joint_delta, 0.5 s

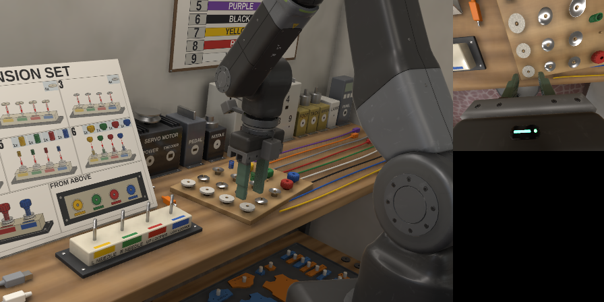R joints -21 40 103 0 37 -11, 470 92 60, 0 0 -100, 54 -84 0, 41. Torso joints 462. Base. Camera -448 431 492, 90 -28 -34, -25 -96 11

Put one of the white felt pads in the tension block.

R500510502500487499500 B500500500
